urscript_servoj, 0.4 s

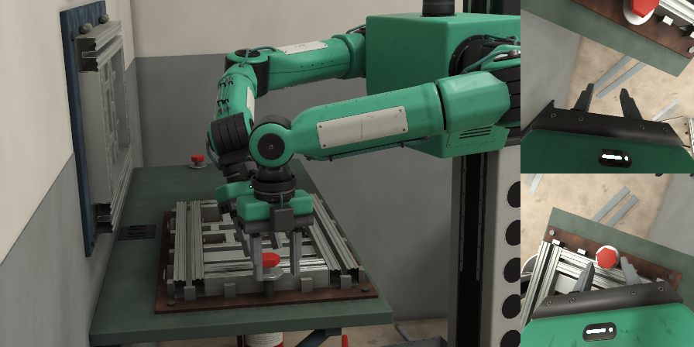R joints 89 -11 -101 55 110 -61 -41, 612 259 91, -8 40 -91, 98 20 0, 50. L joints 98 54 -107 83 -84 80 111, 655 417 111, 0 0 -100, -99 11 0, 50. Torso joints 606. Base. Camera 1104 1434 563, -37 -89 -26, -92 40 -4
servoj([1.5480, -0.1960, -1.7637, 0.9663, 1.9252, -1.0649, -0.7093]) # right
rq_move(139) # right
servoj([1.7109, 0.9491, -1.8740, 1.4479, -1.4670, 1.3889, 1.9346]) # left
rq_move(139) # left
set_torso([0.606])
set_base([0.000, 0.000, 0.0000])

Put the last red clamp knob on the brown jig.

servoj([1.6250, 0.0470, -1.7991, 1.3036, 1.9175, -1.0483, -0.6692]) # right
servoj([1.7087, 0.9489, -1.8746, 1.4479, -1.4680, 1.3862, 1.9349]) # left
set_torso([0.607])
set_base([0.000, 0.000, -0.0001])
